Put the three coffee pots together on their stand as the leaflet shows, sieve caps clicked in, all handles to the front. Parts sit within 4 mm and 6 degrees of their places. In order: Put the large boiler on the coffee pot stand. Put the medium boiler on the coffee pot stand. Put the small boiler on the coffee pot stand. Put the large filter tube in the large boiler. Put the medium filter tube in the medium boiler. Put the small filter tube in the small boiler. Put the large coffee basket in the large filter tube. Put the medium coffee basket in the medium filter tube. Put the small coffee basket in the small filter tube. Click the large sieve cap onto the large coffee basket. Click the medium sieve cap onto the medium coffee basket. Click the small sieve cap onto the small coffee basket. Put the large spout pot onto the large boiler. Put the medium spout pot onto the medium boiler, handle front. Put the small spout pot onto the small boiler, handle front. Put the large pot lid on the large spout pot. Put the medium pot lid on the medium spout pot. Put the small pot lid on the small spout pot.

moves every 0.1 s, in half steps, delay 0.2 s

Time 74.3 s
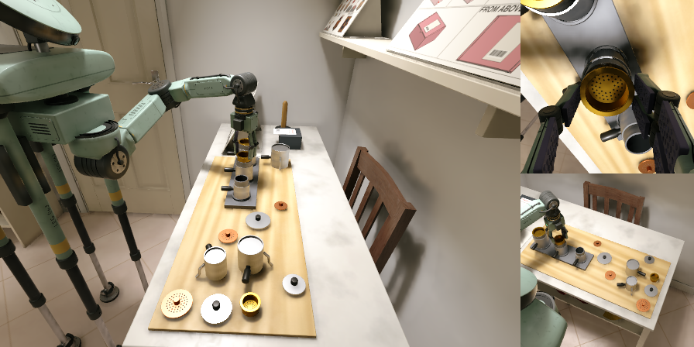C531 R487609471500600500588500452057e407568509

R500508500
hold
hold
hold
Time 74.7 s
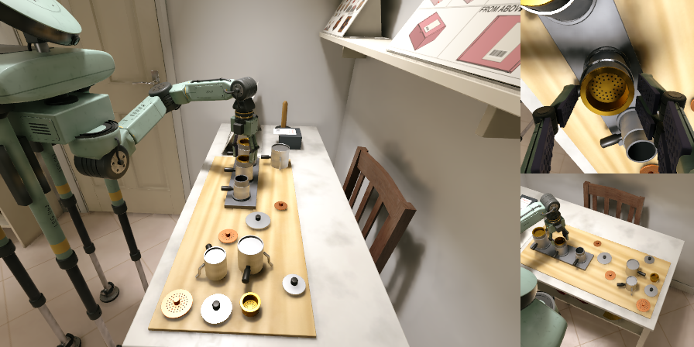C531 R487612471500600500588500452068e407570510

hold
R501478482e505482493
R503460460500500500503e515468484
R505464432e530470479
R507478408e545476473
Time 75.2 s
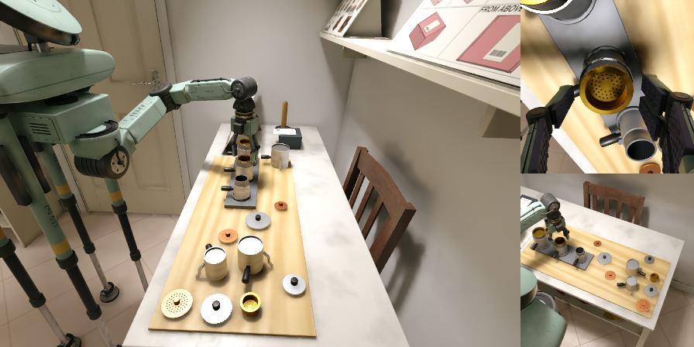C531 R487611470500600499588500452072e408569509

R507490396e550478470
R508496394e552478466
R507500396e555482463
R508500394e558484459
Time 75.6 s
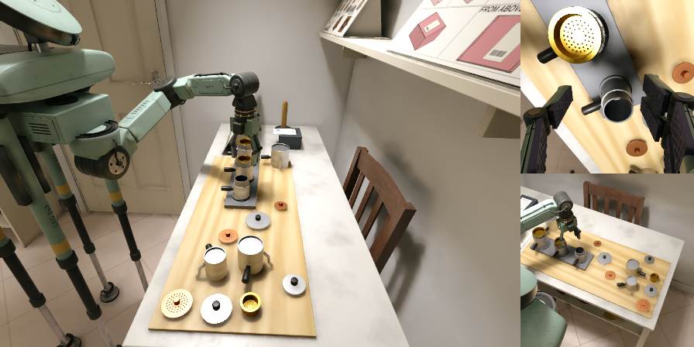C531 R488605452500600500588500452075e416563503

R508502394
R509502396e572512455
R509504396
R510506394
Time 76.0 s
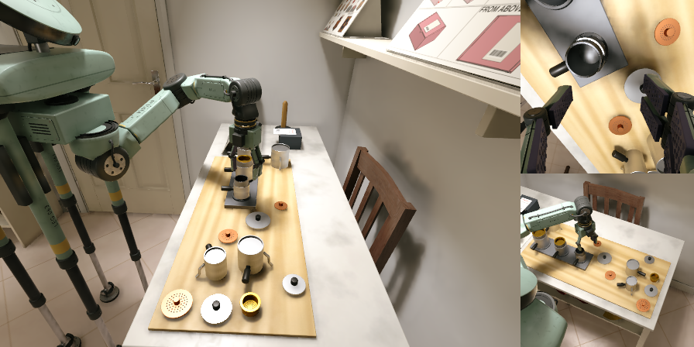C531 R490605429500600500588500452075e429559494

R508506394e558492435
R507506396e552488430
R507506396e557508428
R508508394e564524423
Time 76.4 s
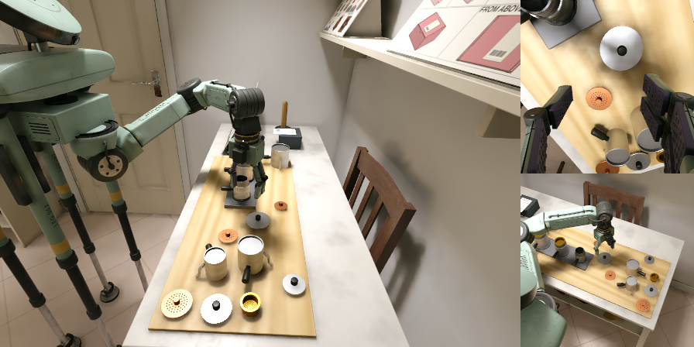C531 R492606406500600500588500452075e444560481

R508512394e554516420
R507512396
R508514394
R510516394e533506410
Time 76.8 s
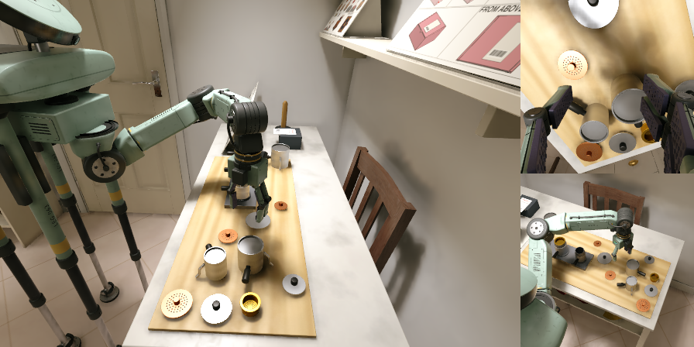C531 R493608383499600500588501452075e456562464

R509520398e525502409
R509524398e522508408
R508532402e519516410
R508542406
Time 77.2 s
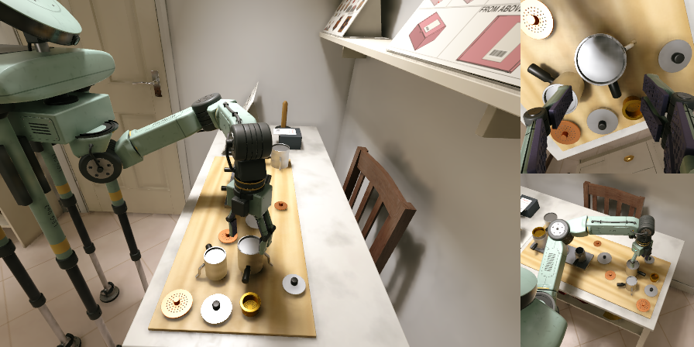C531 R495612358499600500588501452075e465564439

R506550430
R505550458
R503532480
hold
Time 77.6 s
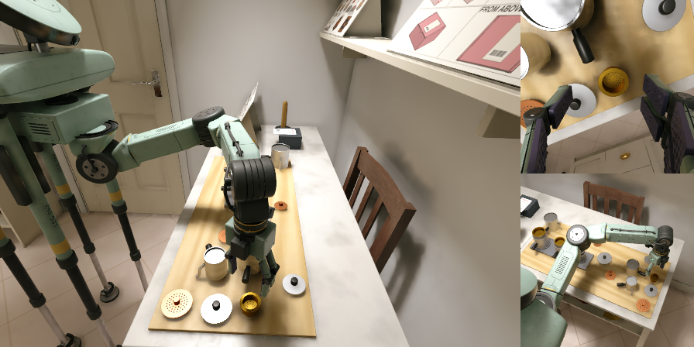C531 R496620341499600500588501452075e467569426

hold
hold
R502520500500500500485
R502540500e504512503
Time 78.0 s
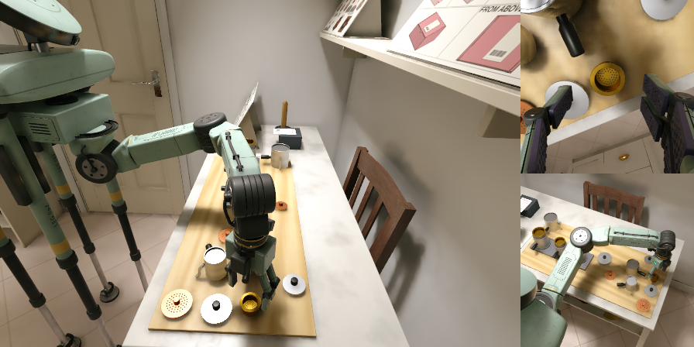C531 R497624339500600500588500452075e468571424

R500544502
R500530502500500500483
R500520500
R500510498
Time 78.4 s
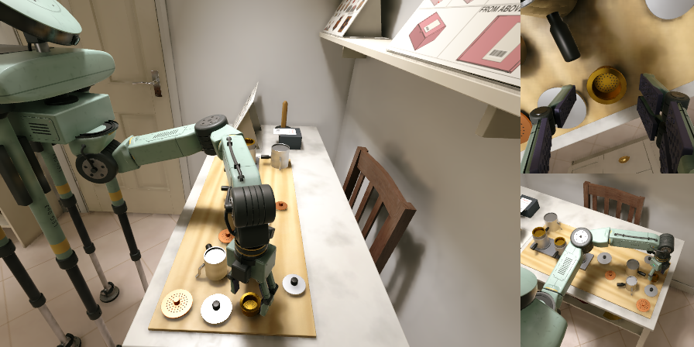C531 R497631339500600500588500452060e469574425

R500504500
hold
R500500500500500500482
hold
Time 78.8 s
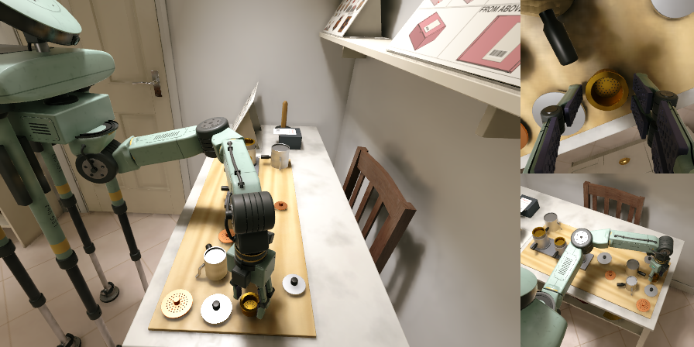C531 R497633339500600500588500452054e469575425

hold
hold
hold
hold
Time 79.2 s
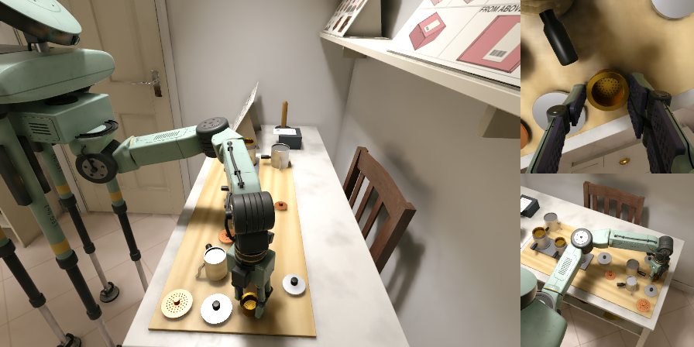C531 R497633339500600500588500452046e469575425

hold
hold
R500472502
R499444506
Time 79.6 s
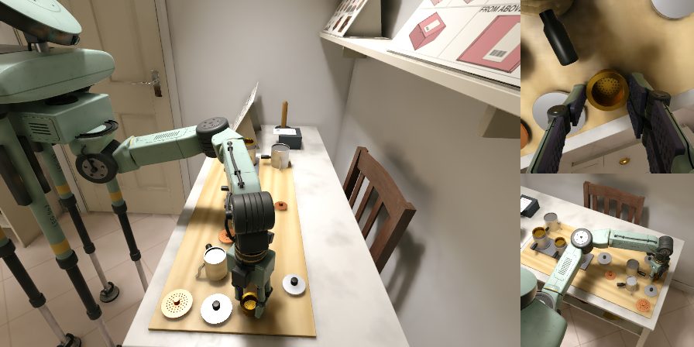C531 R497633339500600500588500452045e469575425

R499420520e487458514
R496412536e483450528
R493414556e484458546
R492428572e481462562
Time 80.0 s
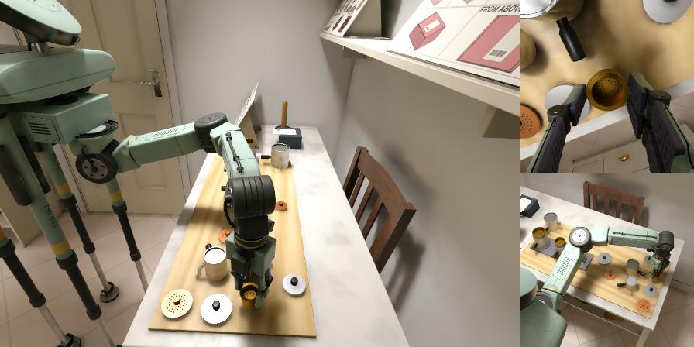C531 R497621342500600500588500452045e467567428

R492444586
R490456596
R489468600e475488587
R489478602e469488588
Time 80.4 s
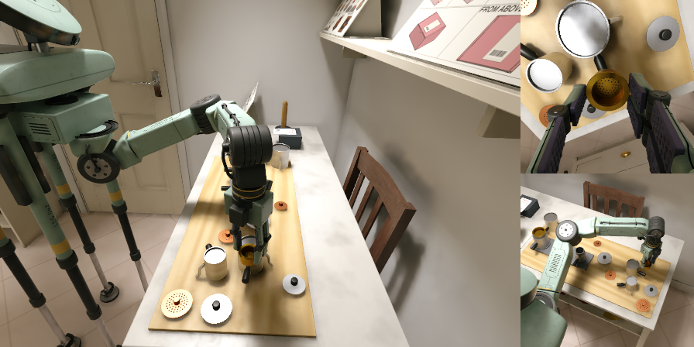C531 R495606358501600499588499452045e463561444

R488484606e465494589
R488490606e463502589
R489496604e461508585
R488498607e455510584
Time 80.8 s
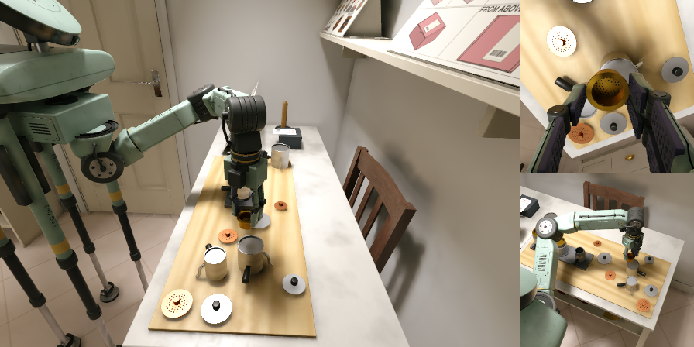C531 R493601377501600500588499452045e457559459

R488500607e452514581
R489502604e451516575
R491502604e447518572
R490504608e444520568
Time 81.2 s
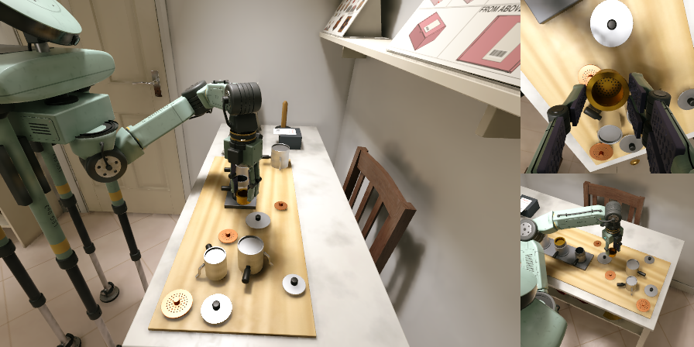C531 R490601403500600499588499452045e445562481

R488506606e441520563
R489510602e442522557
R490514596e441518551
R490520583e436498540
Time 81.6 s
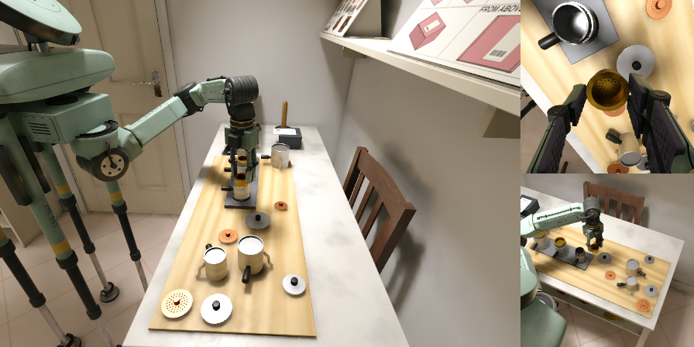C531 R488602423500600499588500452045e435566493

R493528556e453494527
R498530524e479504515
R501520506
R500506502
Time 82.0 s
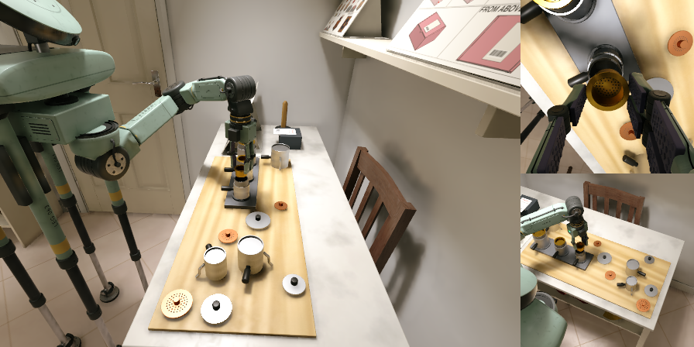C531 R486606440500600500588500452045e423567502

hold
hold
R500504500
R500508500
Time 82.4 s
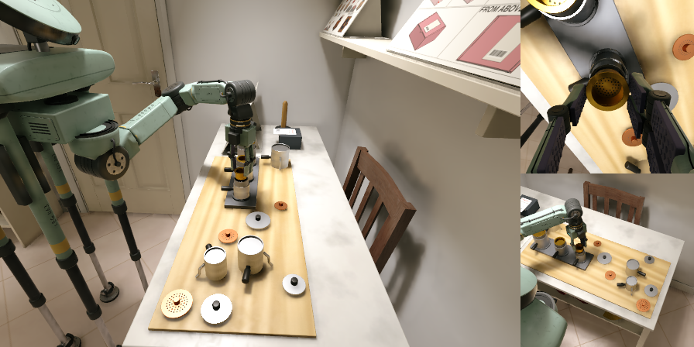C531 R486608441500600500588500452045e422568502

R500510500
R500510498
hold
R500502500
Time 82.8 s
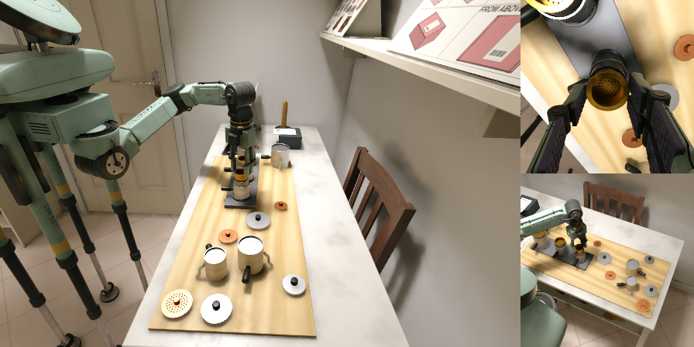C531 R486610441500600500588500452045e423569503

hold
hold
R500512500
R500522500
R500522500
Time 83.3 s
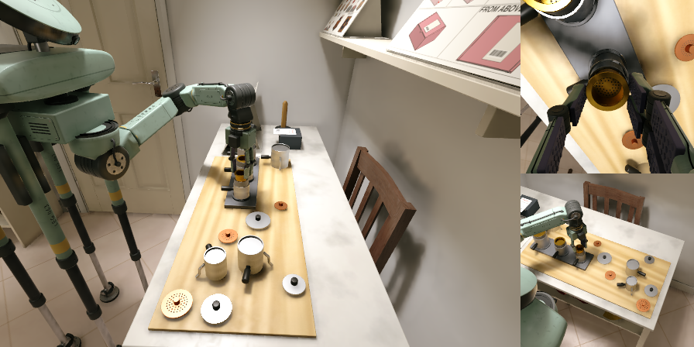C531 R486611441500600500588500452045e423569503

R500516502500500500514
R500508502
hold
hold
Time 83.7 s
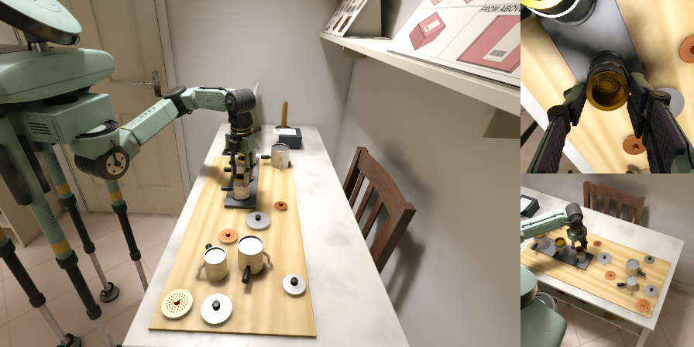C531 R486615441500600500588500452045e423572503

hold
hold
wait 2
R495480481e504480490
R489460460500500500480
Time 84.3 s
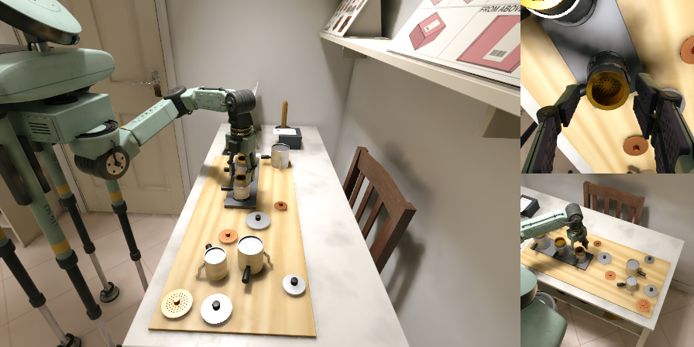C531 R486615441500600500588500452060e423572504

R480464428
R471482406e538472466
R469494395e543470459
R468500391e546472453
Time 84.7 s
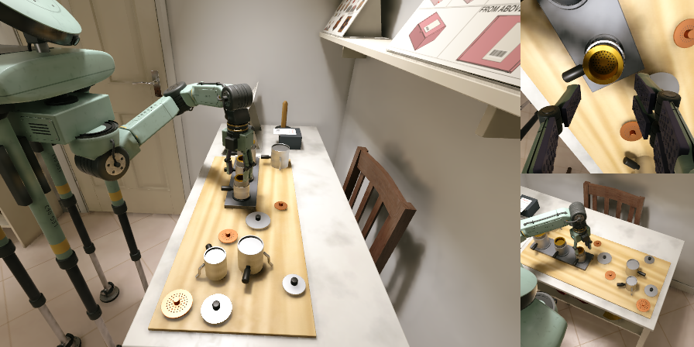C531 R483609433500600500588500452055e426567500

R467504393e549476447
R469508393e560496445
R467508393e569512439
R467510395e562504433
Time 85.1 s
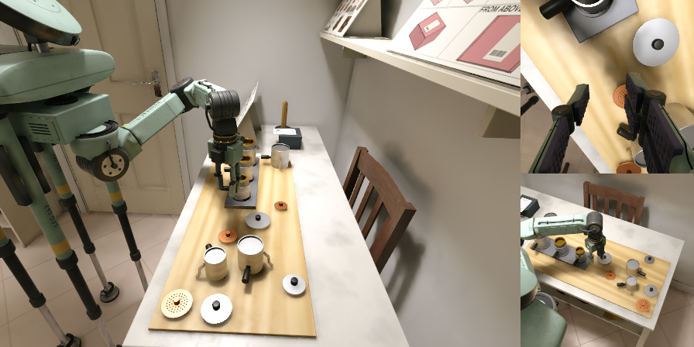C531 R476609410500600501588500452040e436561490

R469512395e555494426
R469512393e563512417
R469512395e559516415
R469516395e546500410
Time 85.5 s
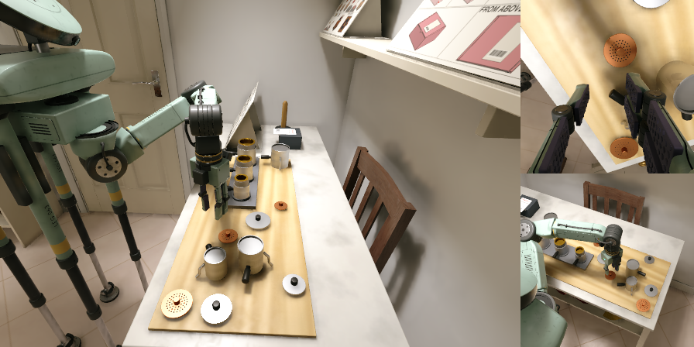C531 R469611387500600501588501452040e450561474

R469516397e538498407
R469518395e543524400
R470524400e537530401
R470532404e524518405
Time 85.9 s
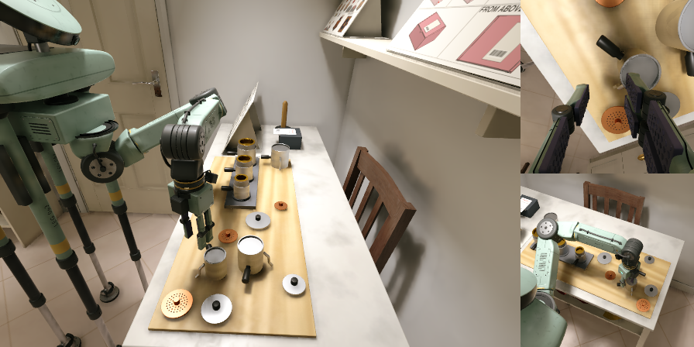C531 R462614364500600501588501452040e461562454

R475538419e515512421
R483538442e509512447
R492526472
hold
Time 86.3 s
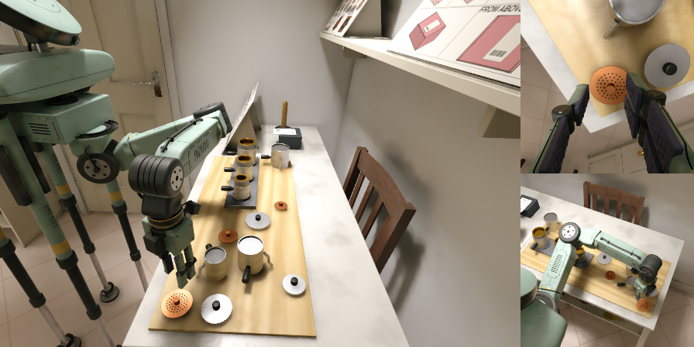C531 R456621344499600501588501452040e466567433

R502500500
hold
hold
hold
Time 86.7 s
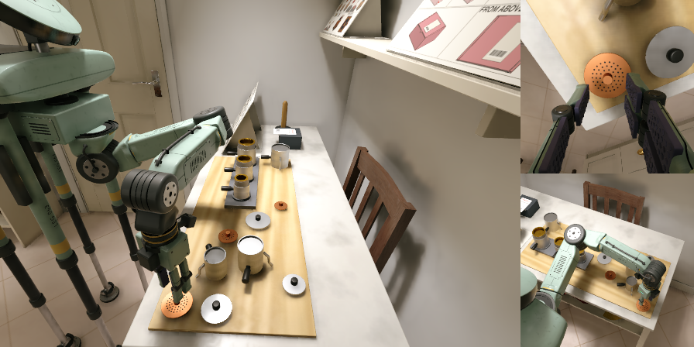C531 R455624340500600500588500452040e467568430

R500526500500500500487
R500550500
R498556500
R498542500500500498483
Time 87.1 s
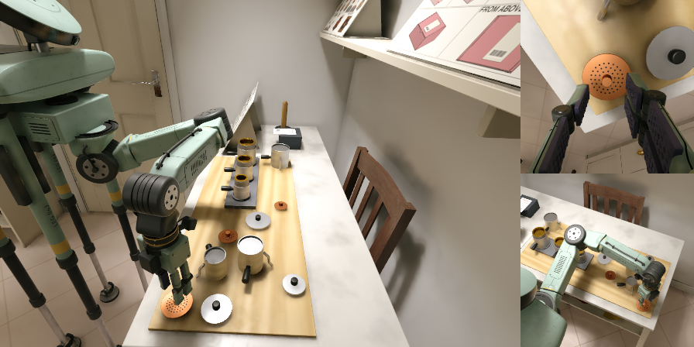C531 R455629340500600500588500452036e468571430

R500524500
R500512500498500500500
R500504500e499498504
Re498492502
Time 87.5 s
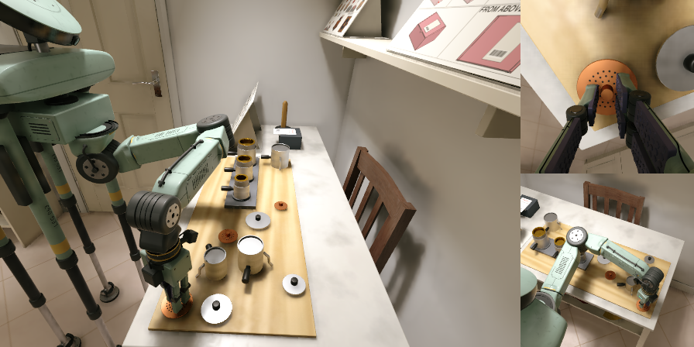C531 R455636340500600500588500452019e469574429

hold
R500500500500500500481
hold
hold
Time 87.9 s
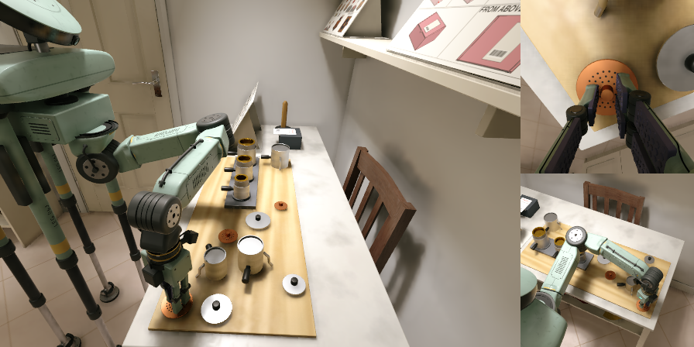C531 R455636340500600499588500452019e469573430

hold
hold
hold
hold
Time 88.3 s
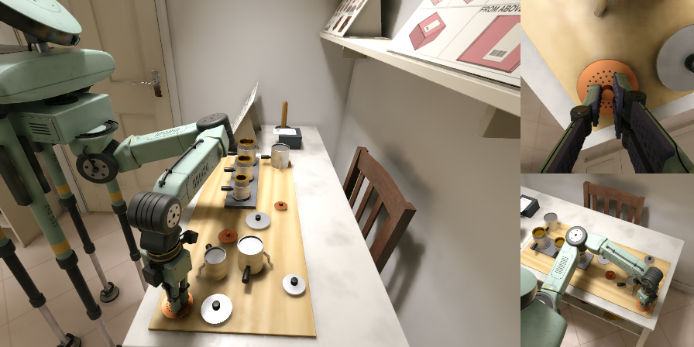C531 R455636340500600499588499452012e469573430

hold
hold
hold
R501472504
R502442511
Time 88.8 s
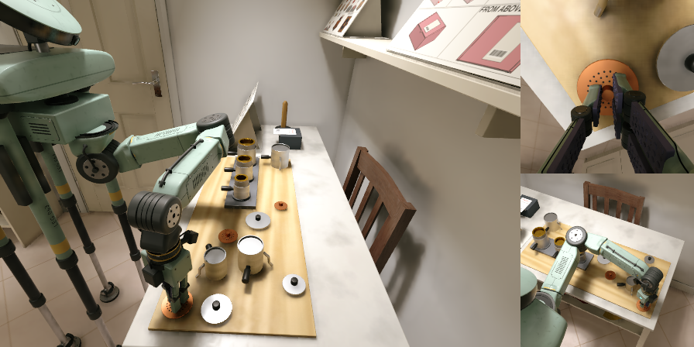C531 R455636340500600499588499452011e469573430

R506420525
R509416544e485464542
R513420565e479462563
R515432582e477474577
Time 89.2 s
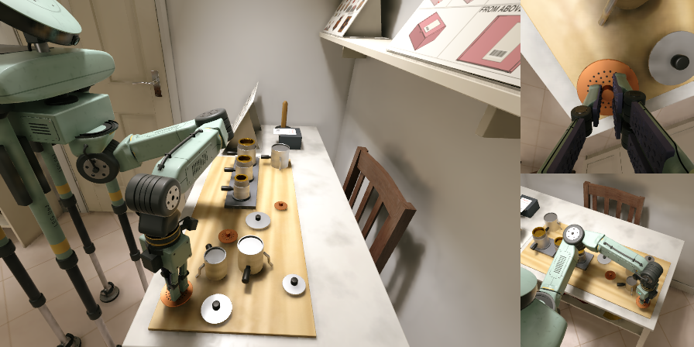C531 R455626343500600499588499452011e467569433

R517448592e476488583
R520456599e473496589
R522466601e471504590
R521474603e467510590
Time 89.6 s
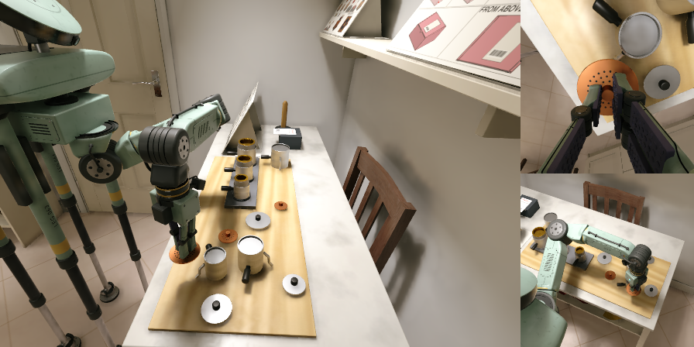C531 R459610359501600499588499452011e462564449

R521478605e463516587
R521482607e457520584
R521486605e443504584
R523488607e431492584
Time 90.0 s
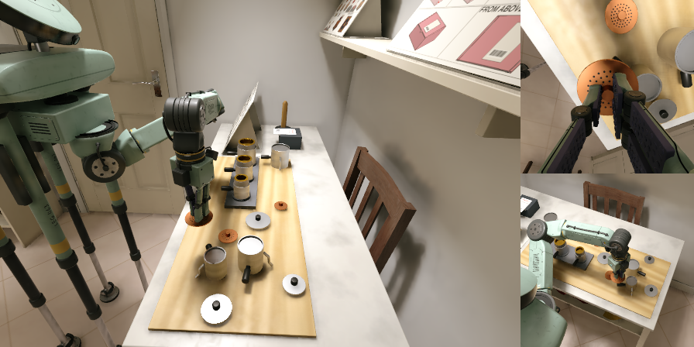C531 R463604381501600499588499452011e455566469

R523490607e431496576
R521492605e426492569
R521494607e427498561
R521492607502500500500e424494554
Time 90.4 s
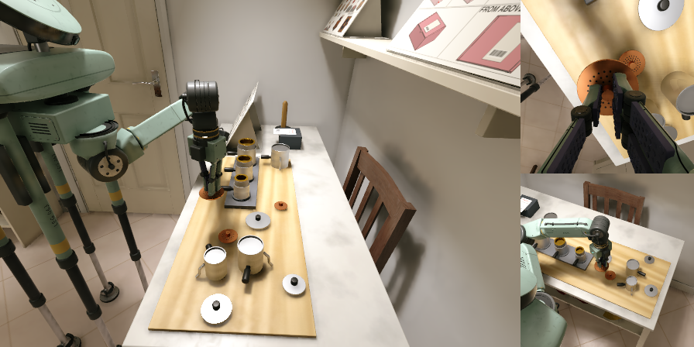C531 R468601407500600499588499452011e437566491

R521492605e425492546
R521492605e433498539
R523492607e430490533
R523494607e437494526
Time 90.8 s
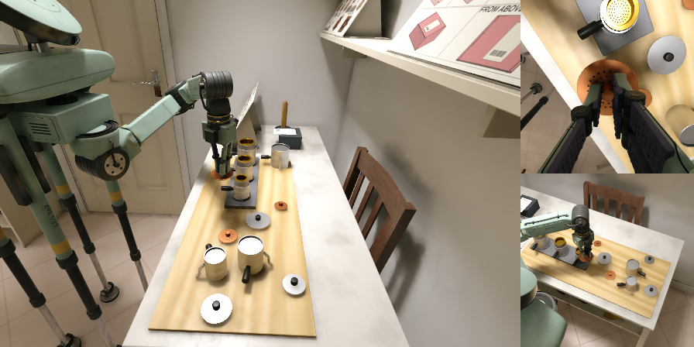C531 R473599430500600499588500452011e421566502

R521492607e445502523
R521494605e449490516
R521494605e454486510
R521494605e468504511
